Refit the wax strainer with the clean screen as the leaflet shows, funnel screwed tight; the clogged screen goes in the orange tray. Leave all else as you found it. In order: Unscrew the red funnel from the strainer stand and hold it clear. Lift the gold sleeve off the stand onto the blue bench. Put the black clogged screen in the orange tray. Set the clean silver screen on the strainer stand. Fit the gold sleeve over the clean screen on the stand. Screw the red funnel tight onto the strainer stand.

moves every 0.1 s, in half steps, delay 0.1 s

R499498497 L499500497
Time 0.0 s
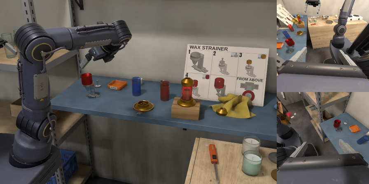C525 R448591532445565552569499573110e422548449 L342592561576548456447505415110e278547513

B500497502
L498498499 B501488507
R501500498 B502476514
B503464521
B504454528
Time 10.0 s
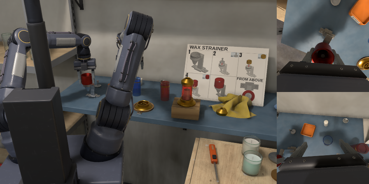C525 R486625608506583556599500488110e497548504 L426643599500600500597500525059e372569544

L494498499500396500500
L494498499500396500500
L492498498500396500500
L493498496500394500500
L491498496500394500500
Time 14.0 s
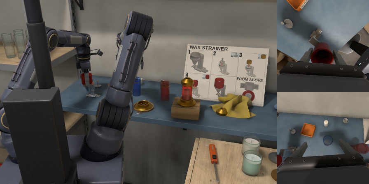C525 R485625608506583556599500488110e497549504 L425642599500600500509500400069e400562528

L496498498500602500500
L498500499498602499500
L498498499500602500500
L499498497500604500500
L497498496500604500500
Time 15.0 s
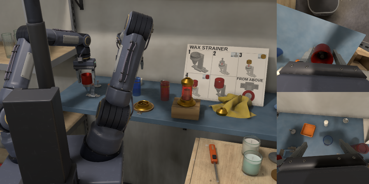C525 R485625608506583556599500488110e497549504 L425642599500600500405500531069e386562534

L499500497500600500500
L498498499500602500500
L499498497500602500500
L499500497500604500500
L499500497500602500500
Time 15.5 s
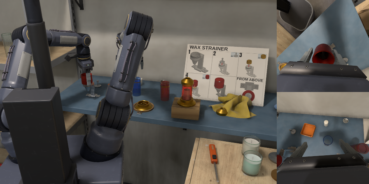C525 R485625608506583556599500488110e497549504 L425642599500600500472500596069e379564538

L499498497500602500500
L498498499500602500500
L498498499500602500500
L499500497500602500500
L499498497500602500500
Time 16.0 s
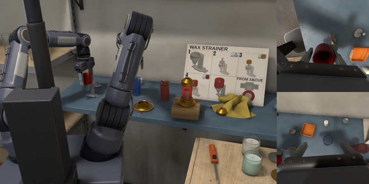C525 R485625608506583556599500488110e497549504 L425642600500600500563500577069e374567542

L499498497500604500500
L498498499500602500500
L496500498500602500500
L496500498500604500500
L499498497500594500500
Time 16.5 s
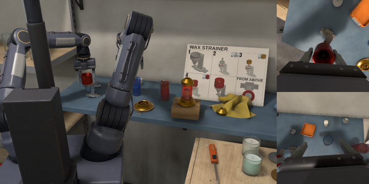C525 R485625608506583556599500488110e497549504 L425642600500600500599500490069e370570545

L499498497500560500500
L499498497
hold
L499498497501500498460
L499498497501500498460
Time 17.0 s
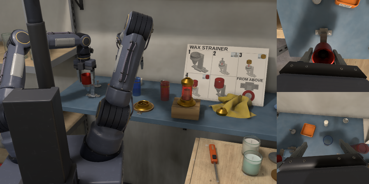C525 R485625608506583556599500488110e497549504 L425642599500600500593500464069e369571546

L499498497500500500460
hold
L498500499500500500460
L498500499500500500490
L498500499500500500490
L498500499500500500490
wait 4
L498498499500456500500
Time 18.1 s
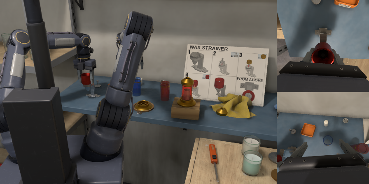C525 R485625608506583556599500488110e497549504 L425642599500600500593500464059e369571546

L498498499500412500500
L496498498500398500500
L496498500500398500500
L496500500500394500500
L494500499500394500500
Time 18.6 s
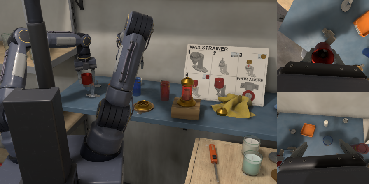C525 R486625608506583556599500488110e497549504 L426642599500600500586500551059e373568543

L492500498500396500500
L492500498500396500500
L490500497500396500500
L491500496500396500500
L489500495500396500500
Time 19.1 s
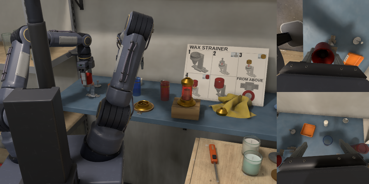C525 R486625609506583556599500488110e497549504 L426642600500600500506500600059e378565540

L489500495500394500500
L488500492499394502500
L489500490499394502500
L489500490499396502500
L490500488497398501500
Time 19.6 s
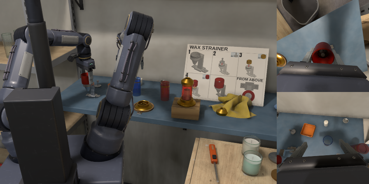C525 R486625609506583556599500488110e497549504 L426642601500600501421500561059e383563536

L490500488498394499500
L493500487498396499500e529494483
L494500486497398501500e530496484
L496500487498396499500
L496500487498396499500
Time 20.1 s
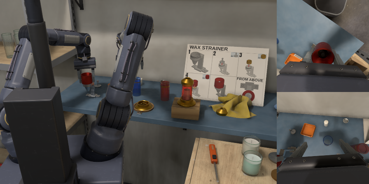C525 R485625609506583556599500488110e497549504 L425642601500600501403500477059e389562533

L497500487498396499500
L497500487498398499500
L499500488498396499500
L501500489498396499500
L501500489499398497500
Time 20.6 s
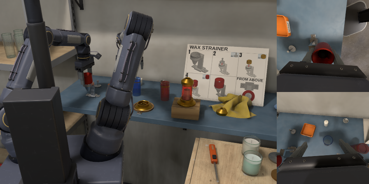C525 R485625608506583556599500488110e497549504 L425642600499600501465500406059e396562530

L502500492499398497500
L502500492500396500500
L501500494500396500500
L501500494500396500500
L500500496500396500500
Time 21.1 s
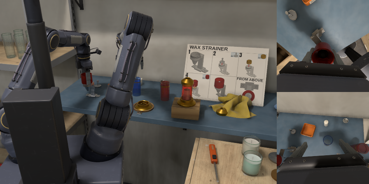C525 R485625608506583556599500488110e497549504 L425641600500600500566500425059e405563526

L499500497500406500510
L499500497500442500500
L498500499500478500500
hold
L499498497500508500500
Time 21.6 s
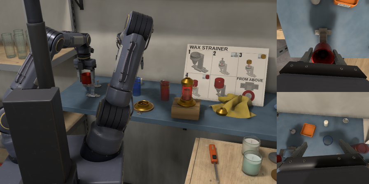C525 R486625608506583556599500488110e497549504 L425642600500600500593500462069e408565525

L499498497500546500500
L496498498501584498500
L496498498501598498500
L497500496500600500500
L499498497500602500500
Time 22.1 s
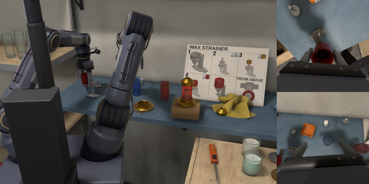C525 R485625608506583556599500488110e497549504 L425642599500600500544500410069e402563527

L498498499500602500500
L498498499500600500500
L499498497500600500500
L499498497501602498500
L496498498501602498500
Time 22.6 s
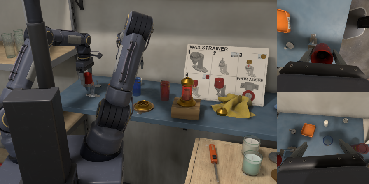C525 R486625608506583556599500488110e497549504 L425642600500600500449500414069e395561530

L496498498500602500500
L499500497499602502500
L499498497500602500500
L499498497500602500500e483502512
L496498498500600500500
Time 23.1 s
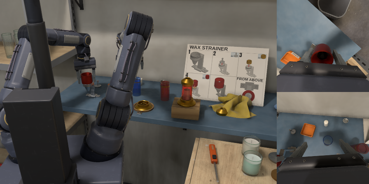C525 R485625608506583556599500488110e497548504 L425642599500600500400500494069e388561533

L499500497500602500500
L499500497500602500500
L499498497500604500500
L498498499500602500500
L498498499500604500500
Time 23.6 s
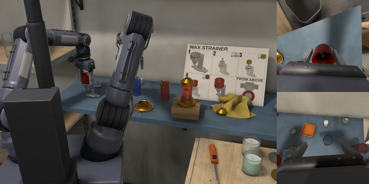C525 R485625608506583556599500488110e497548504 L425642600500600500440500580069e382563537

L499500497500602500500
L497500496500604500500
L497498496500602500500
L499498497500602500500
L498498499500602500500
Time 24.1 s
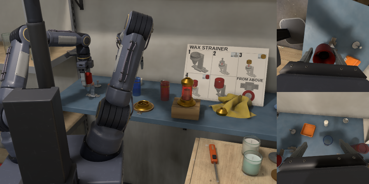C525 R485625608506583556599500488110e497548504 L425642599500600500533500594069e376565540

L498500499500604500500
L499500497500602500500
L499498497500602500500
L498498499500600500500
L499498497500602500500
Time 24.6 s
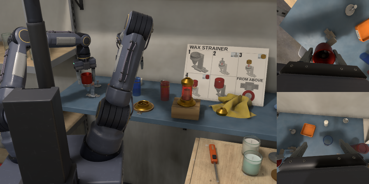C525 R485625608506583556599500488110e497548504 L425642600500600500597500524069e372569544

L499498497500602500500
L499500497500596500500
L498500499500560500500
hold
L499498497501502498500
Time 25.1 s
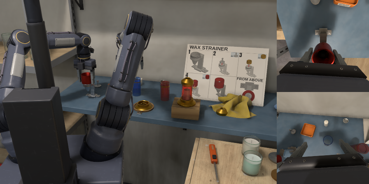C525 R485625608506583556599500488110e497548504 L425642600499600500592501460069e369571546

L499498497501500498460
L499498497500500500460
L499498497500500500460
L499498497500500500460
L498498499500498500490
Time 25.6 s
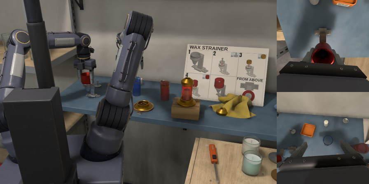C525 R485625608506583556599500488110e497548504 L425642599500600500591500460058e369571546

L498498499500498500490
L498498499500500500490
hold
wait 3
L498498499500456500500
L498498499500412500500
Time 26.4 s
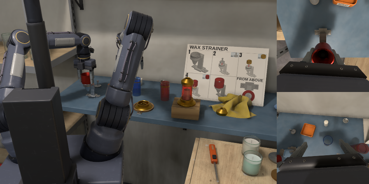C525 R485625608506583556599500488110e497548504 L425642599500600500593500464058e369571546

L496498498500396500500
L496498498500394500500
L494498499500396500500
L494498499500394500500
L492498498500396500500
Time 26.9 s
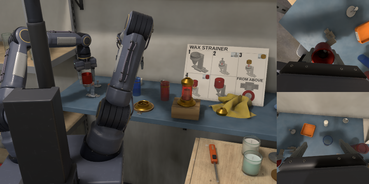C525 R486625608506583556599500488110e497548504 L426642600500600500577500564058e374567542

L492498498500396500500
L491498496500396500500
L491498496500394500500
L491498496500394500500
L490498493500394500500
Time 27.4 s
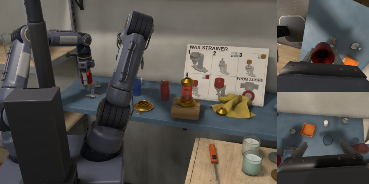C525 R486625609506583556599500488110e497548504 L426642600500600500489500599058e379564539

L490498493500396500500
L491498491499396502500
L491498491499394502500
L492498489499396502500
L492498489499394502500
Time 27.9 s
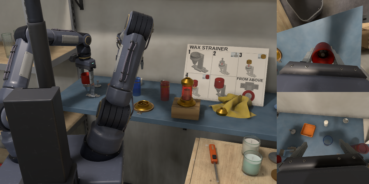C525 R486625609506583556599500488110e497548504 L426641601500600501416500554058e383563536

L493496487497396501500
L493496487498398499500
L496496487498394499500
L496494487498396499500
L497494487498394499500
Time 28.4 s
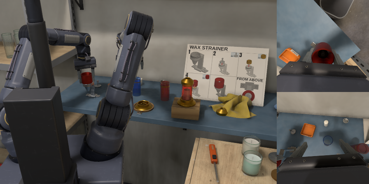C525 R485625609506583556599500488110e497548504 L425641601500600501413500450058e391561532

L497494487498398499500
L499494488498396499500
L501494489498396499500e534504486
L500494491500394500500
L500494491500396500500
